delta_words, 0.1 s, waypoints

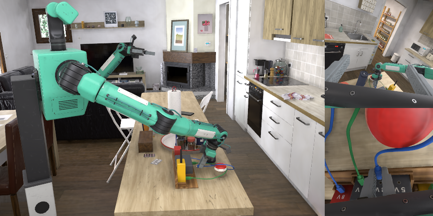R 183 723 1436, -40 91 13, 1 15 -99, 12. L -102 161 1878, 77 7 -63, -61 -19 -77, 110. Base. Camera 767, -1 27 96, 100 3 0

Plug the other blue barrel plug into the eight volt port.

R left 2 down 7 away 1 tipaway 0 close 12 L right 0 tipaway 0 B500500500
